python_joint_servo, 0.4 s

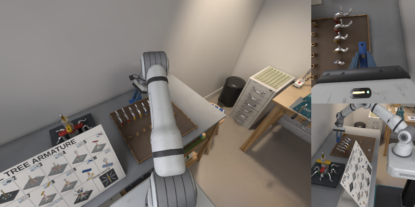R joints 27 61 69 29 68 48, 662 -193 78, -1 50 -87, 100 0 -1, 22. Torso joints 529. Base. Camera -10 104 781, 57 -39 -72, -57 -82 0
arm.servo_j([0.468, 1.063, 1.206, 0.499, 1.183, 0.840])
arm.gripper.move(0.022)
torso.move(0.529)
base.move(0.000, 0.000, 0.000)

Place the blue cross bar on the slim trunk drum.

arm.servo_j([0.334, 0.893, 1.401, 0.543, 1.118, 0.933])
arm.gripper.move(0.016)
